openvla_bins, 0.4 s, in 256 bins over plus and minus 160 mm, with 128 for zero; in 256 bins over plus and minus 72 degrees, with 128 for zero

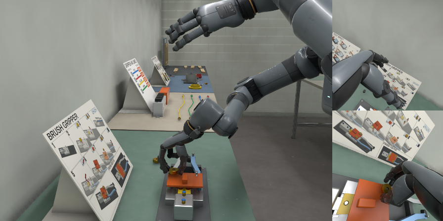R 22 186 1037, 1 97 24, -90 -10 43, 31, tips 16 23 123, 26 71 125, 6 70 124, -13 40 67. L 61 -194 827, -48 37 79, 80 -18 57, 96, tips 17 13 122, 29 -106 123, 6 -107 125, -18 -107 121. Base. Camera 505, 0 -97 -23

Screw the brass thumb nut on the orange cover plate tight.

128 129 128 128 48 108 81 128 128 128 128 128 128 128 128 128 128 128 128 128 128 128 128 128 128 255 128 128 128 128 128 128 128 128 128 128 128 128 128 128 128
